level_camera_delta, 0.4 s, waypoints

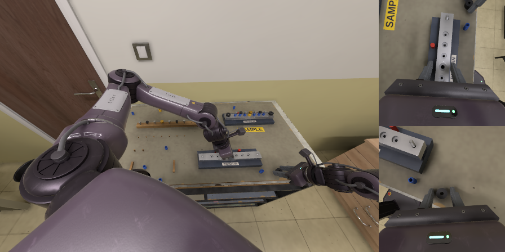R 425 594 223, -24 86 44, 88 0 47, 41. L 196 552 289, 50 87 3, 5 0 -100, 45. Base. Head 36 50. Camera 624, 0 76 64, 100 0 0

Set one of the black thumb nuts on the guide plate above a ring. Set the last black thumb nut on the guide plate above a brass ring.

R500500500 L472486641500453500500 B500500500
